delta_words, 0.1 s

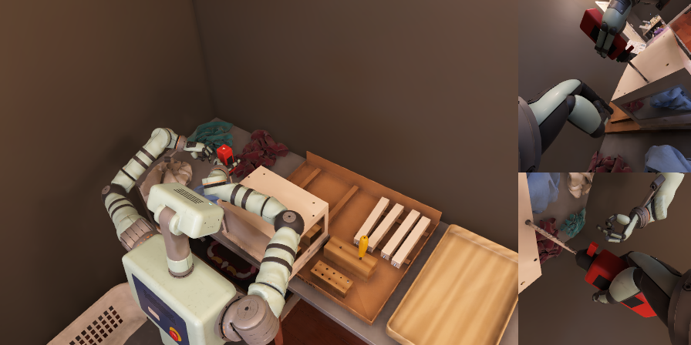R -187 998 1122, 67 29 68, -71 -2 71, 13, tips 7 20 105, 18 51 100, 4 40 97. L -299 1071 1207, 47 88 -5, -88 47 9, 0, tips 18 -37 67, 15 -40 104, 5 -37 62. Base. Camera 1373, -6 69 72, 100 9 0

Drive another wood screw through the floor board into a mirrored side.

R right 1 down 2 away 2 cw 1 tipright 1 close 13t505521496i498478489m500487490 L right 1 down 1 away 2 tipaway 0t500500500i500501501m499500500 B500500500
